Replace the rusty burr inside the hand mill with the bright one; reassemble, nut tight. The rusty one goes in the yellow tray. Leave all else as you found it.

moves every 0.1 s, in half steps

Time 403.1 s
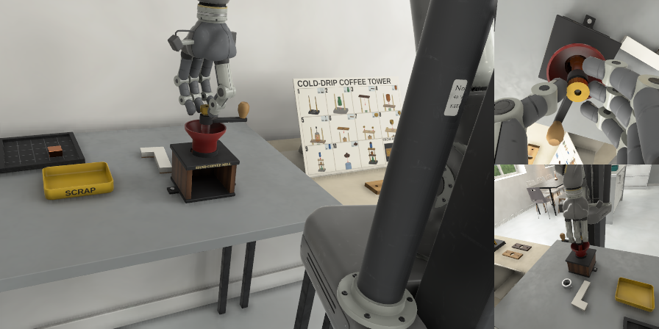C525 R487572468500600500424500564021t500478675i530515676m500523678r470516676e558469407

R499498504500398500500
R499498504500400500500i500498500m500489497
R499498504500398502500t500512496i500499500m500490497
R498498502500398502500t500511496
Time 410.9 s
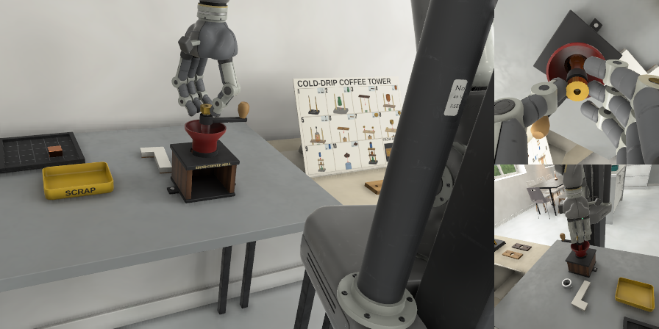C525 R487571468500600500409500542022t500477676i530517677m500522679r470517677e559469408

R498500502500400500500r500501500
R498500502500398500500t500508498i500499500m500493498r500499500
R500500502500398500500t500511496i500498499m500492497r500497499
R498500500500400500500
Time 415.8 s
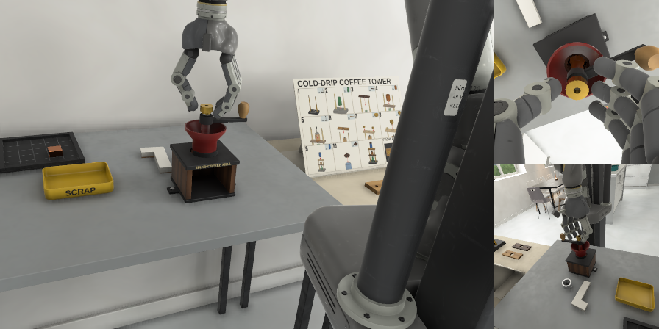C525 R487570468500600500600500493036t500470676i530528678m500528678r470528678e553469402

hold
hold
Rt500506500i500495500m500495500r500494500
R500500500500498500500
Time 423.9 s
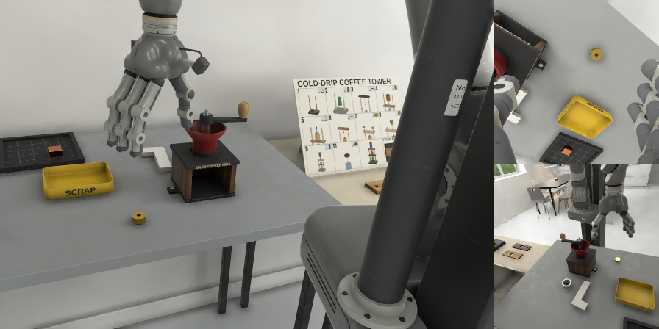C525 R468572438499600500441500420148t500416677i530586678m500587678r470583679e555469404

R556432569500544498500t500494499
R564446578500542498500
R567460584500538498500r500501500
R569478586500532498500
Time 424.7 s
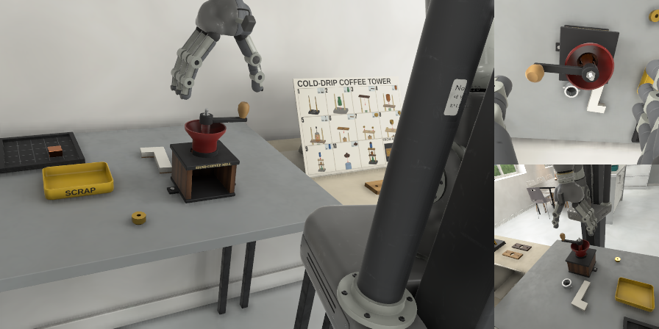C525 R495560470499600499411499455152t500410676i530588678m500587678r470587678e565467404

R516518520502504498500
R505514507
hold
hold
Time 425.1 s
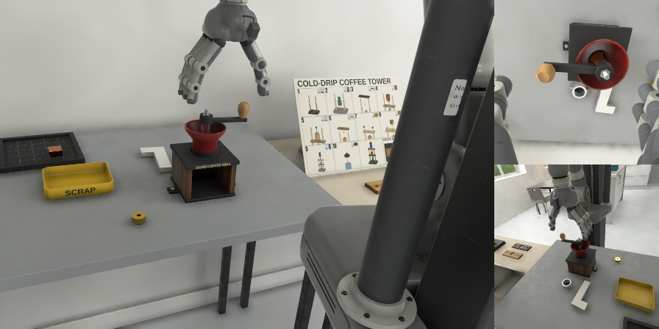C525 R497563473500600500410500457152t500410676i530588678m500587678r470587678e564467406

hold
R500512498500502500500t500503500i500497500m500497500r500497500
R500526498t500512500i500489500m500489500r500489500
R502542498t500512500i500488500m500488500r500488500
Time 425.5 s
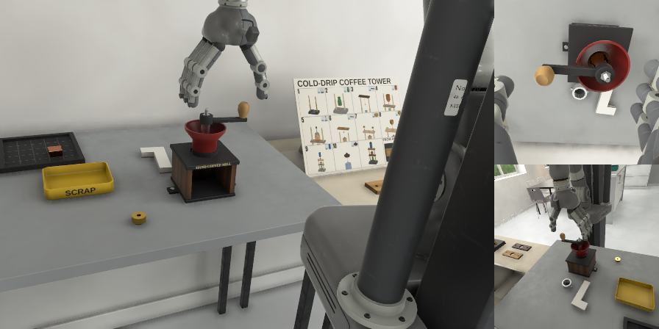C525 R497566473500600500409500458145t500414676i530583678m500582678r470582678e564468407

R502552498t500510500i500489500m500489500r500489500
R500544500t500507500i500489500m500489500r500488500
R500528500t500506500i500488500m500489500r500488500
R500512500t500506500i500489500m500490500r500490500
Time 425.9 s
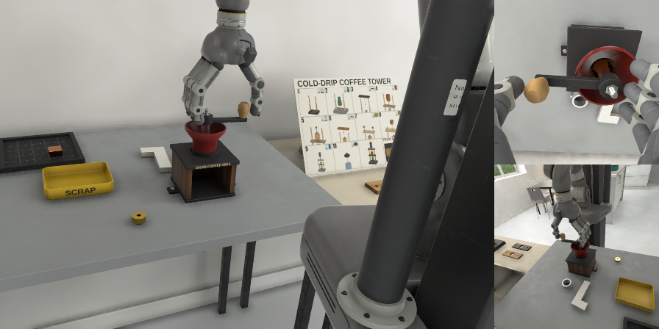C525 R497575473500600500409500458118t500425676i530567678m500567678r470567678e563469409

Rt500507500i500495500m500496500r500495500
R502500500t500508500i500497500m500501500r500497500
Rt500504500i500499500m500499500r500499500
Rt500509501i500493500m500492500r500493500
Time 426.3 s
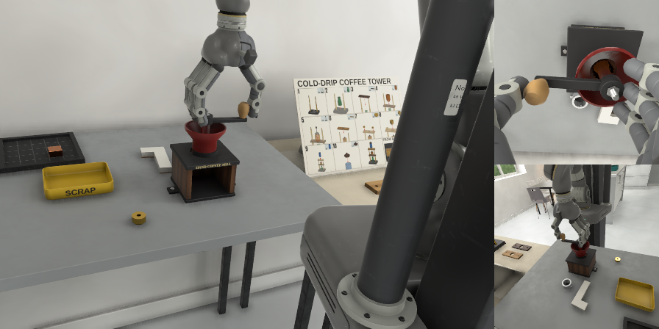C525 R497575473500600500409500458112t500432676i530562678m500566678r470561678e563469409

Rt500522501i500486500m500482500r500487500
Rt500533499i500482500m500478500r500482500
Rt500526500i500489500m500479501r500489500
R498494498t500525498i500491499m500476500r500491499
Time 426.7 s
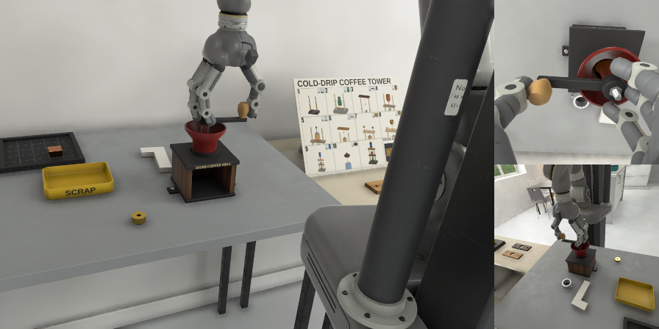C525 R498575473500600500409500458108t500437677i530545678m500568678r470545678e563469409

R495490497t500516499i500498499m500478500r500498499
R493484497t500508499i500503500m500481500r500503500
R493480497t500504500i500507501m500483501r500507501
R495480497t500503500i500507500m500485500r500507500
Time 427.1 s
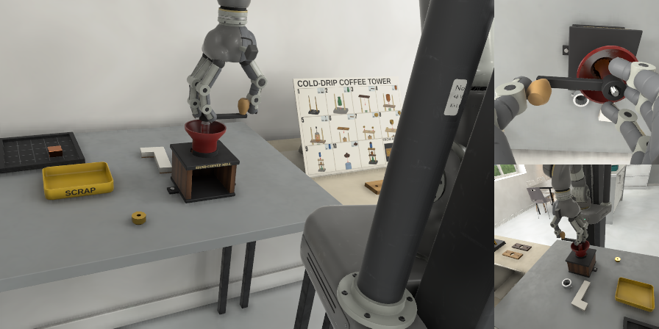C525 R498572473501600500409501458109t500435676i530546678m500567678r470546678e563468408

R498480498t500503500i500506500m500487500r500506500
R498476500t500504501m500488500
R500470500t500504501i500503500m500490501r500503500
R502472500t500504501
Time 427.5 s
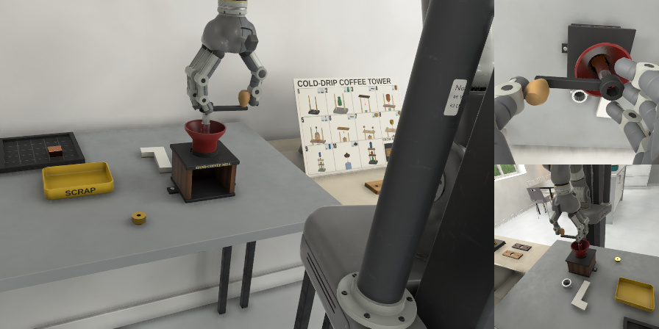C525 R497567472500600500409500458110t500432675i530552678m500565678r470552678e564468407

R500476500i500502500r500502500
R500486500t500504500m500491500
hold
hold
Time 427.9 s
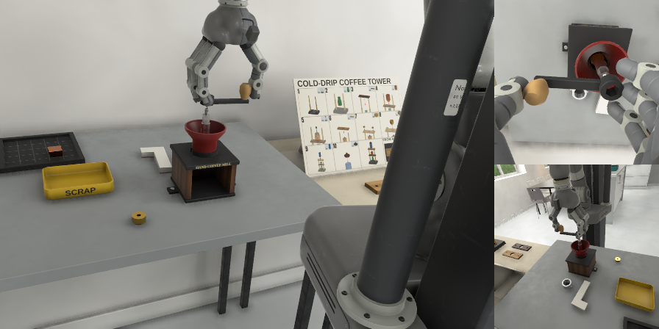C525 R497564472500600500409500458110t500431675i530553678m500564678r470553678e564467406

R491496493t500504501
R477490486500498500500
R457484473t500504501i500501500
R439480462500496500500
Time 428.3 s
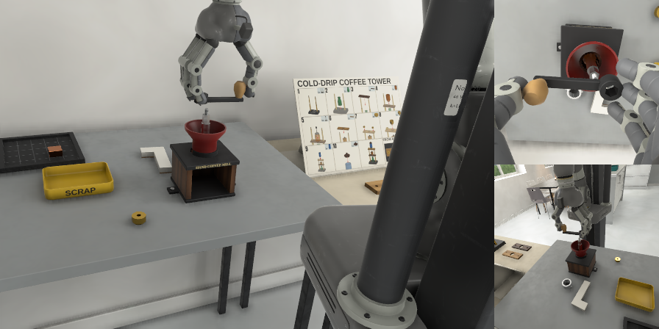C525 R492562469500600500410500457111t500430675i530553678m500564678r470553678e563467406

R422482448500492500500
R411488442502490500500
R409502441502490500500
R409516441500486500500
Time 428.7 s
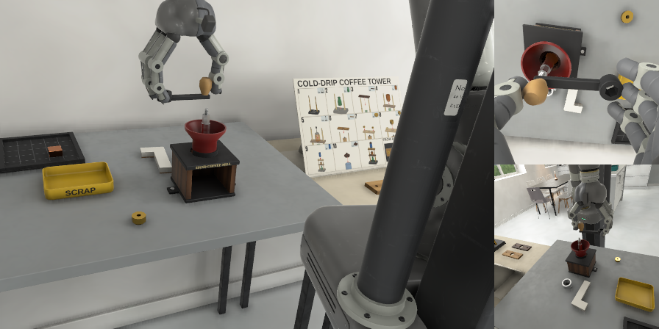C525 R474560457501600501413501451111t500430675i530554678m500564678r470553678e556470407

R414536446500484500500r500501500
R420552449500484500500
R431570455500484500500
R443584463500484500500
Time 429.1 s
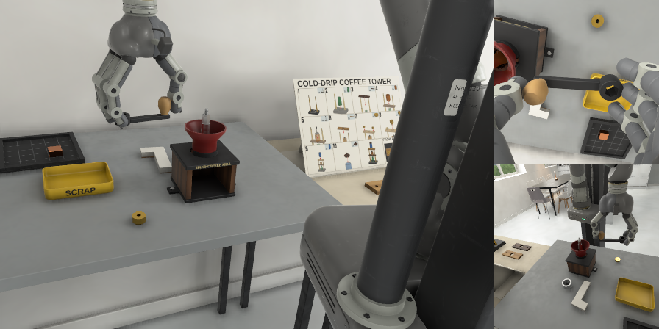C525 R456571446502600501419502441111t500430675i530554678m500564678r470554678e544476413

R457594473502484500500
R466600477502486502500
R477604484500488502500
R486604490500490502500
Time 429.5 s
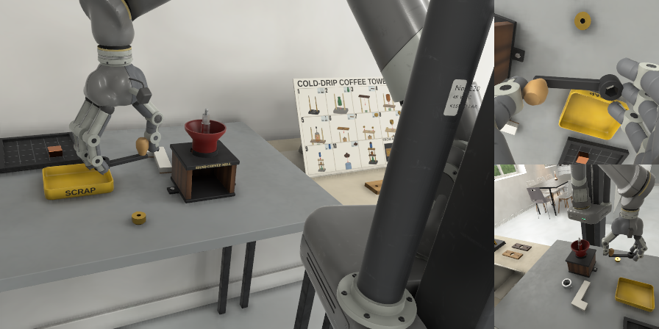C525 R448593440503600501426503433111t500430675i530554678m500564678r470554678e533484418

R493594497500494502500
R498578498500496502500
R500558500500496502500
R500540500
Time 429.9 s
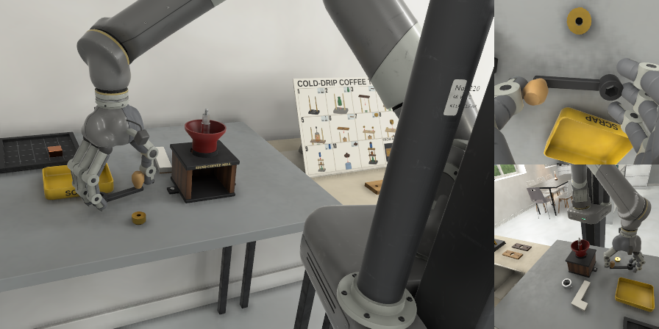C525 R446610440502600502429503430111t500430675i530554678m500564678r470554678e527490422

R502526500
R502518500500500500500
R502510502
hold
